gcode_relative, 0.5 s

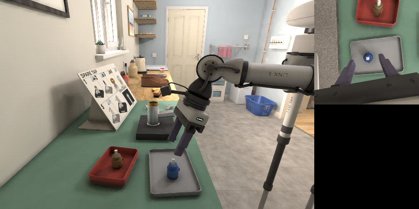R 745 307 118, 36 10 -93, 25 -97 -1, 60. Camera 766 718 383, 7 -94 -34, -100 -8 1

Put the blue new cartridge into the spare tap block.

G91 G1 X2.2 Y1.4 Z-27.4 A0.1 B0.5 C-4.0 S25.0
